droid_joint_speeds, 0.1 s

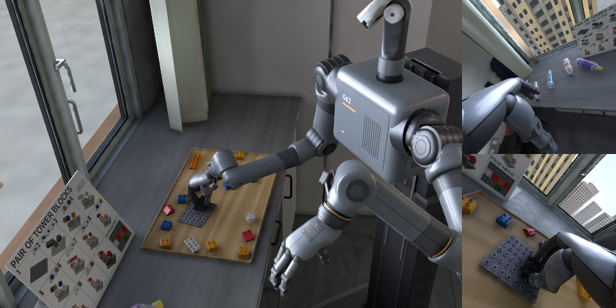R joints -8 13 -1 97 -19 -67 56, 478 -416 43, -1 -3 -100, 66 -75 2, 25, tips 17 25 123, 25 67 124, 6 67 124, -14 42 57. L joints 17 62 7 131 58 -97 36, 511 326 424, 0 0 -100, -100 0 0, 96, tips 17 13 122, 29 -106 123, 6 -107 125, -18 -107 121. Torso joints 735. Base. Camera 899 954 1240, -31 -76 -58, -91 42 -7

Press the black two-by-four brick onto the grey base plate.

[0.02, 0.00, 0.00, -0.06, -0.01, 0.04, 0.02, 0.89, 0.000, 0.000, 0.000, 0.000, 0.000, 0.000, 0.000, 0.000, 0.000, 0.000, 0.000, 0.000, -0.01, 0.00, 0.01, 0.00, 0.00, 0.00, 0.00, 0.00, 0.000, 0.000, 0.000, 0.000, 0.000, 0.000, 0.000, 0.000, 0.000, 0.000, 0.000, 0.000, 0.000, 0.000, 0.000, 0.00]
